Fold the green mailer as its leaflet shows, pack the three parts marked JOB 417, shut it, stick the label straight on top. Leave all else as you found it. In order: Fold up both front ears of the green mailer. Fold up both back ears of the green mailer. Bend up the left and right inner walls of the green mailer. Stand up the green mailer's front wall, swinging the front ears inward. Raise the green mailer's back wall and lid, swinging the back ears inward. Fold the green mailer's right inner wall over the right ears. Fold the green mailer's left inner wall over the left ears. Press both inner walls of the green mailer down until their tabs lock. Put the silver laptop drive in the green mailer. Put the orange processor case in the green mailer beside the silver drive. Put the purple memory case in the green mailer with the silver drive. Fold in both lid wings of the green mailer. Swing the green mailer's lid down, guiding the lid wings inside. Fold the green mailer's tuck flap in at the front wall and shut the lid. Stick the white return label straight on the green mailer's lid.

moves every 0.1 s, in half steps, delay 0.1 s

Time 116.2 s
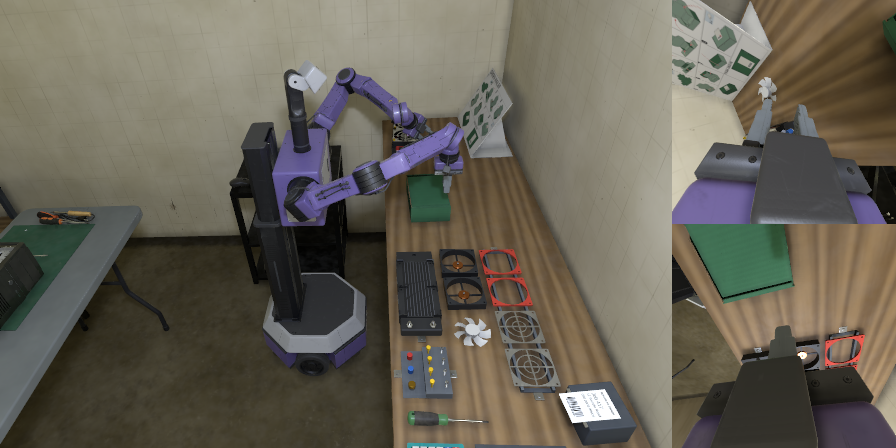C538 R580749598500600500600500490000e508699552 L581748699559573534443568454034e502697747

R500500497 B500500448
B500500441
R498500496 B500500435
L500498497 B500500429
B500500424
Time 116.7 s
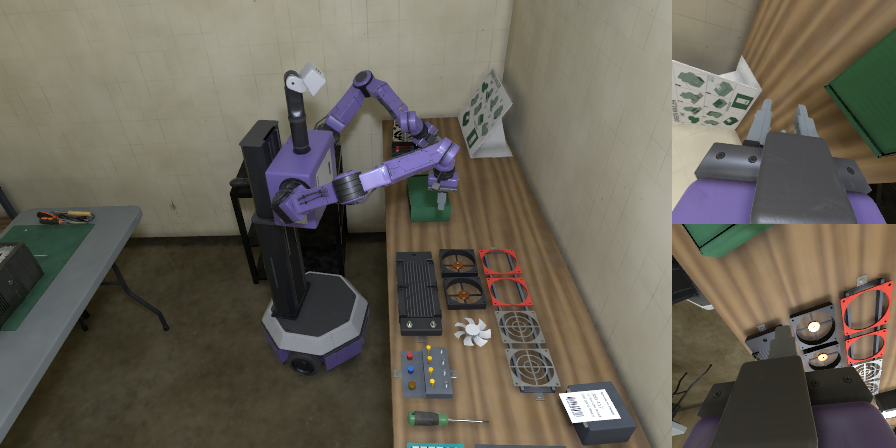C538 R569749570500600500595500470000e488699539 L591748669565573522435568466034e524697731

B500500420
L498500499 B500500416
B500500414
B500500413
B500500412
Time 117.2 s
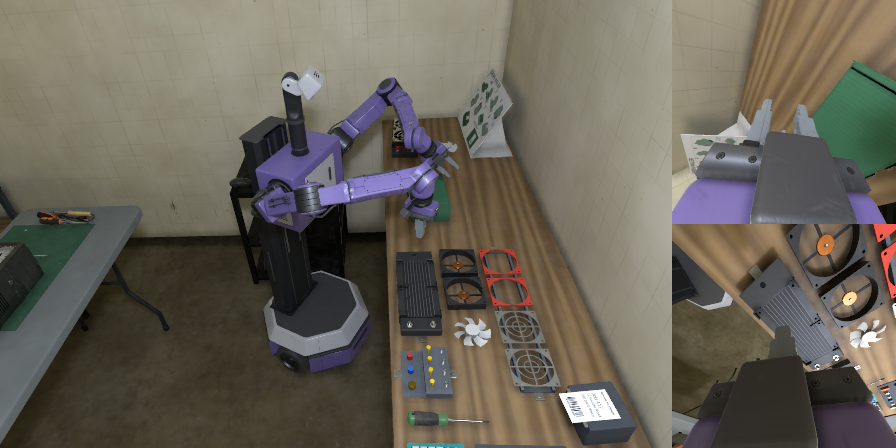C538 R544749535500600500582500443000e456699529 L593748623568573502428568486034e547697701

B500500412
B500500414
B500500418
B500500421
B500500426
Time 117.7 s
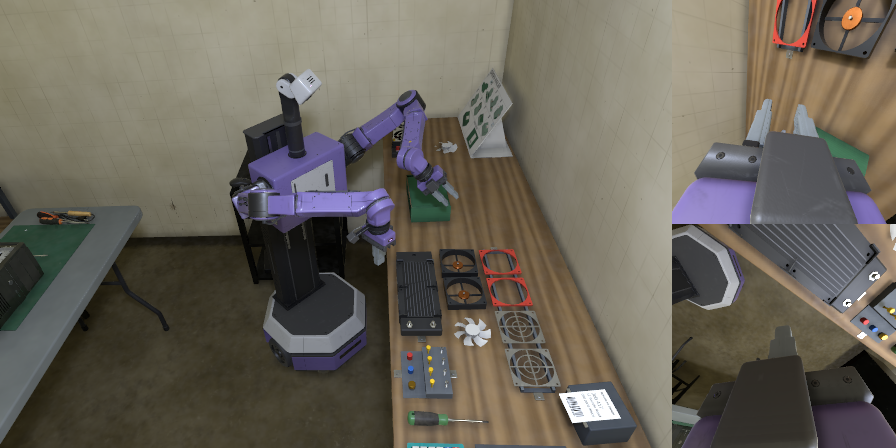C538 R507749509500600500562500421000e423699529 L581748578566573482427568509034e560697667

B500500431
B500500437
B500500444
R502500501 B500500452
L502500501 B500500460
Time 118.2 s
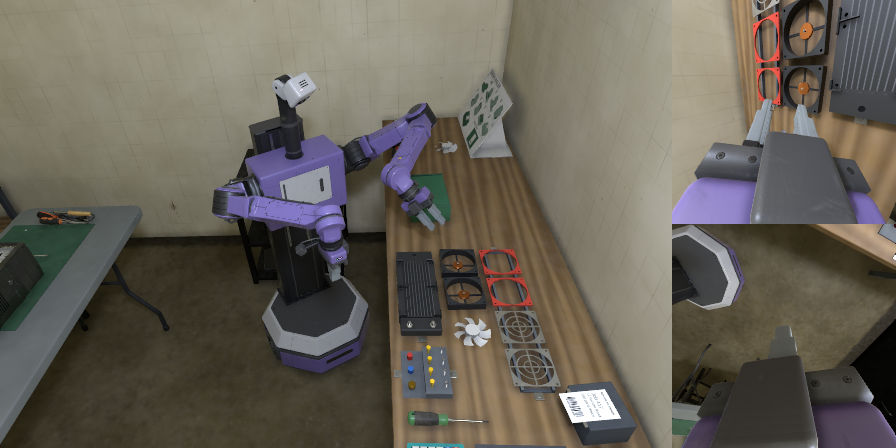C538 R476749497500600500542500409000e400699535 L563748547560573467431568525034e563697640

L503500503 B500500468
B500500477
R502500501 B500500486
R504500501 L502500504 B501500494
B506500497
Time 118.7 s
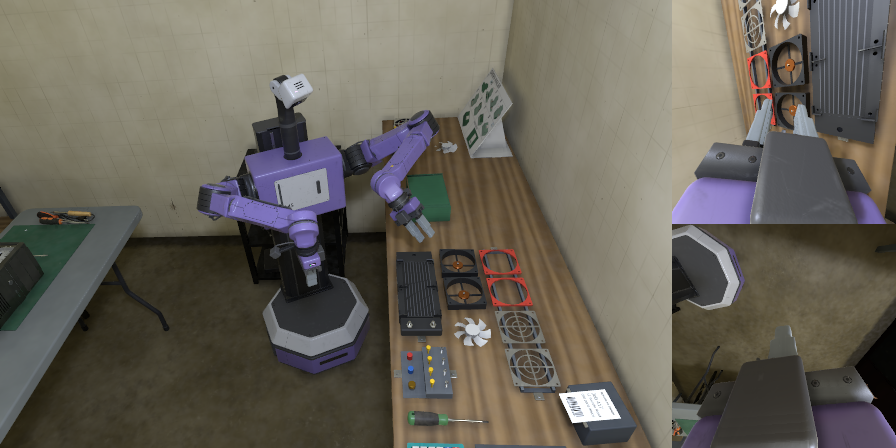C538 R463749494500600500534500406000e392699539 L554748537557573462434568531034e563697631

L502500501 B516500494
B527500489
B537499484
B546499480
R497500497 L498502496501500498500 B554499477
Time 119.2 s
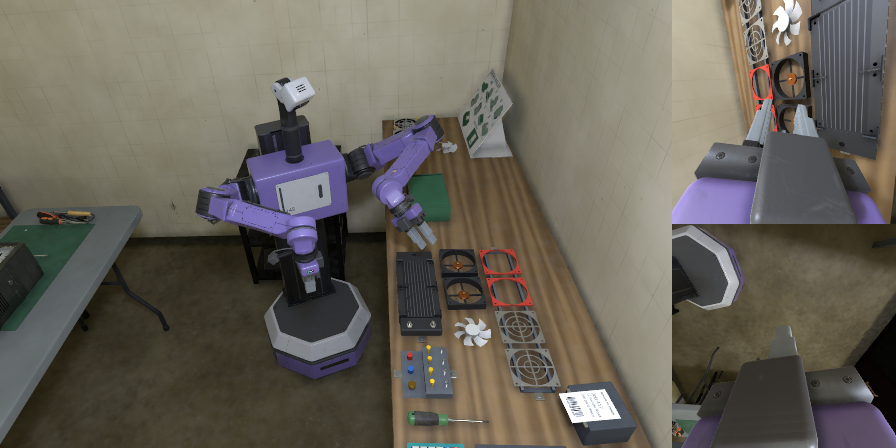C538 R462749482500600500530500405000e393699527 L555748522555573460435568534034e568697612

R498500499 B561499475
B566498471
B570498469
B572498469
B573498470
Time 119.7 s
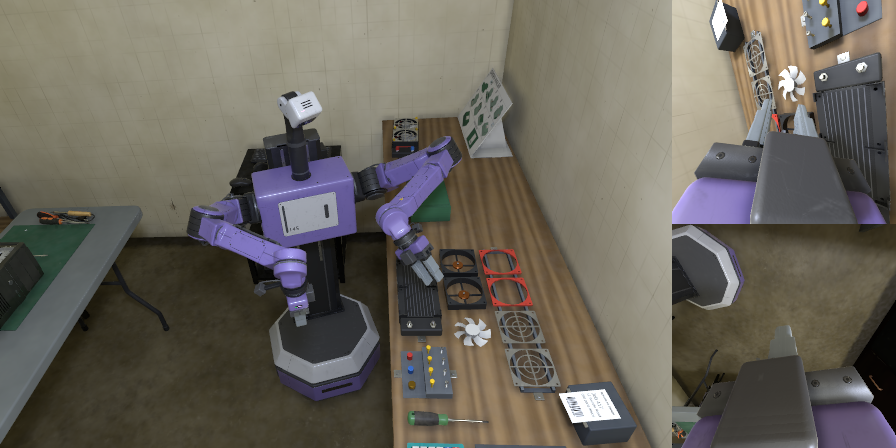C538 R457749449500600500521500402000e392699500 L553748479552573455439568540034e574697566

B572498469
B569498470
B565498472
B559498475
B552499478
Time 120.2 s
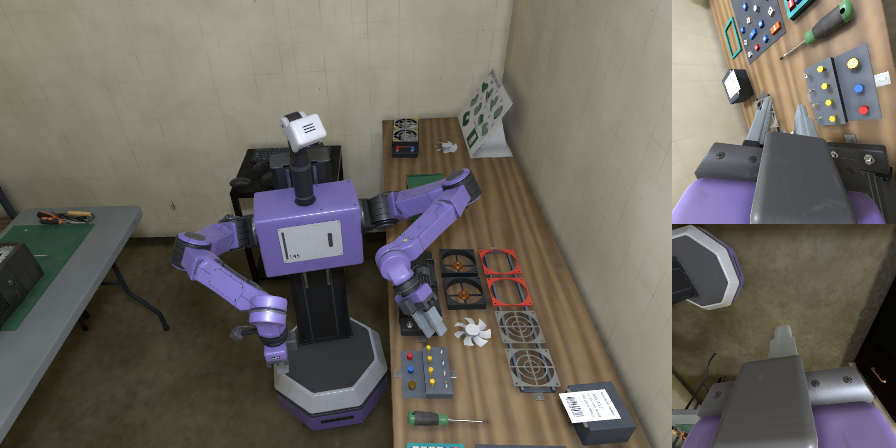C538 R447749414500600500510500401000e388699473 L546748434546573450444568546034e576697519

B544499482
L502496504 B536499485
B526499489
B515499495
hold
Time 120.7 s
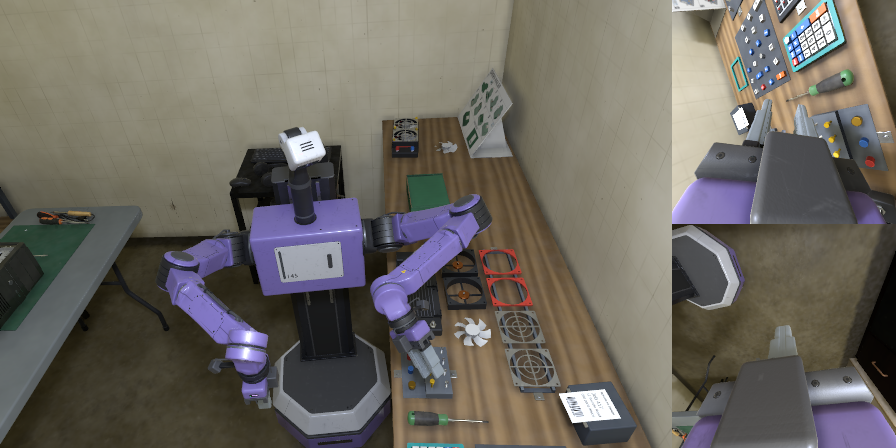C538 R440749396500600500504500400000e386699460 L540748410544573447446568550034e576697497

hold
hold
L499500502
R500502497
hold
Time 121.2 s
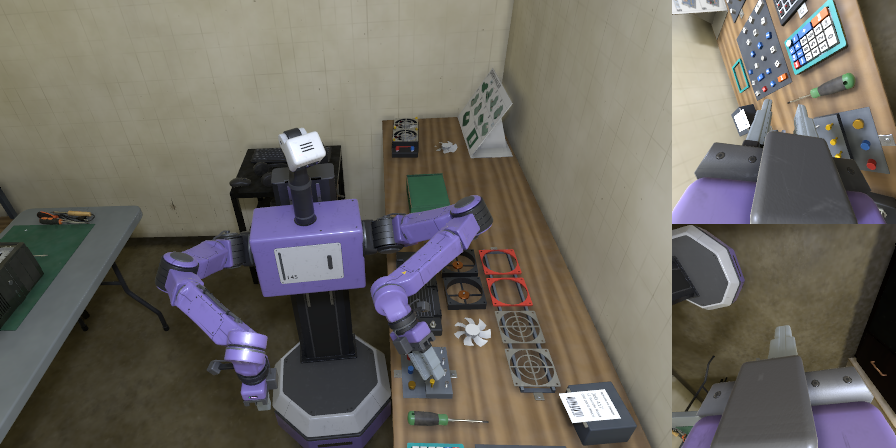C538 R440749396500600500505500400000e386699459 L540748410544573447446568549034e576697497

hold
hold
hold
hold
L539500494498486493500 B500500500
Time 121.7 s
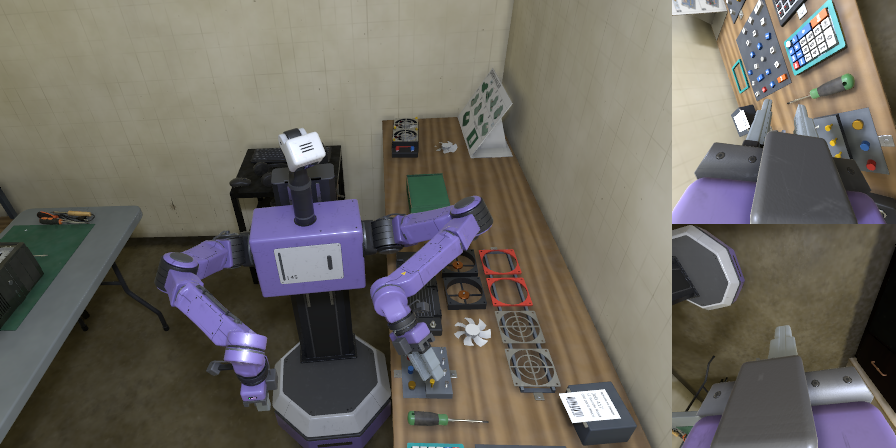C538 R440749396500600500504500400000e386699459 L540748410543573447446568549034e576697497

L579502491497474485500
L613502488495462478500e498500496
L621502487494458476500e496502492
L624502487494458476500e493502486
L623502488494458476500e489500482
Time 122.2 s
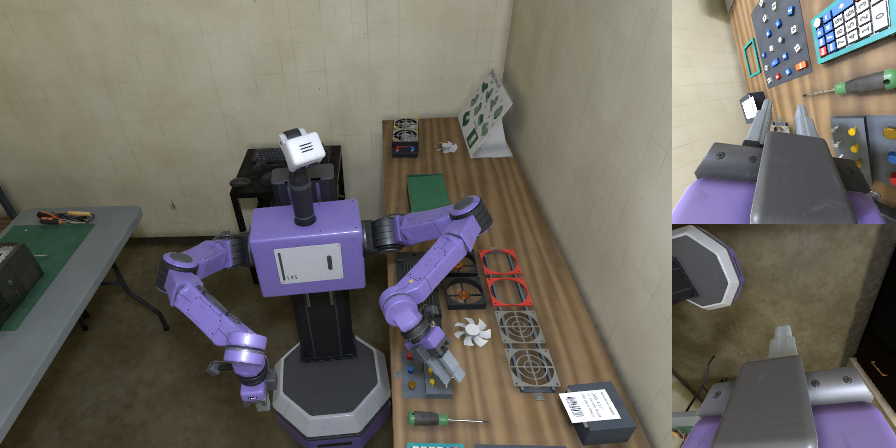C538 R440749396500600500504500400000e386699460 L557748408561565456445576536034e576697496

L623502488495458475500e487500478
L624500487495458475500e485504471
L622502486495458475500e482508466
L622504486494458476500e481512460
L621512487492458475500e479520453
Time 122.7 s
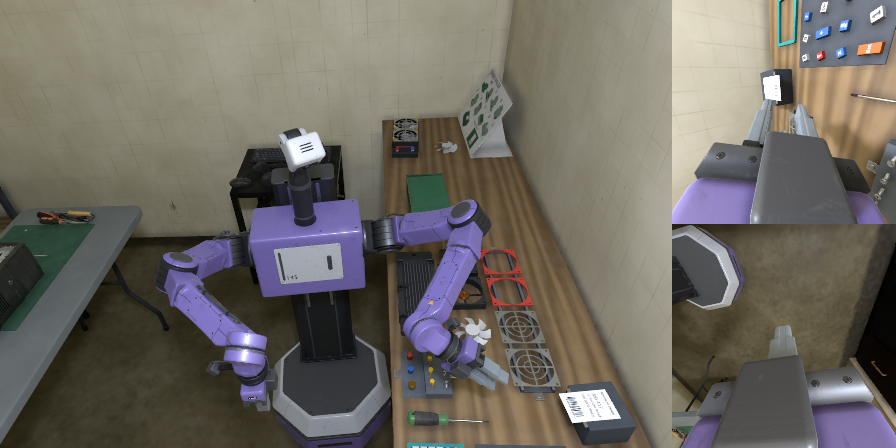C538 R440749396500600500504500400000e386699460 L583749405582552475451585518034e573698491

L618520487492458475500e476526445
L615530488494458474500e471538439
L608534490495460475500e471546436
L576526491496472483500
L541516495
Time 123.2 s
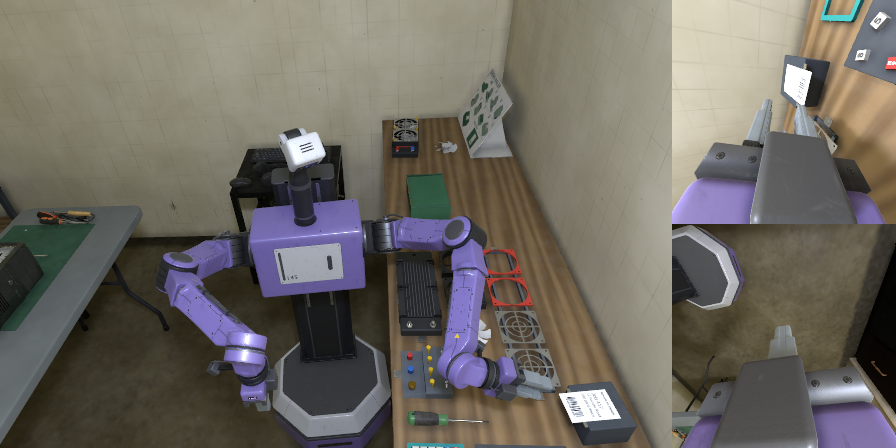C538 R440749396500600500504500400000e386699460 L607754402593536500464593501034e567705479

hold
hold
hold
L500500500
L504518498500498500500
